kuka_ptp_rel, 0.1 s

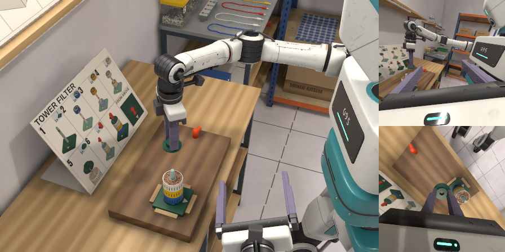R joints 90 16 -77 63 -96 102 -154, 573 -114 997, 0 0 -100, -33 94 0, 32. L joints 23 39 6 109 -51 88 -31, 378 157 1144, -7 -100 -7, -95 4 31, 128. Torso joints 365. Camera 518 733 1862, 0 -73 -69, -100 -1 1

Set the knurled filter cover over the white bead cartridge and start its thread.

R: PTP_REL {A1 1.00, A2 -3.39, A3 -0.03, A4 -2.74, A5 0.22, A6 0.27, A7 -0.98}
R: GRIP(0.5)
L: PTP_REL {A1 0.01, A2 0.00, A3 -0.02, A4 0.09, A5 -0.03, A6 -0.06, A7 0.06}
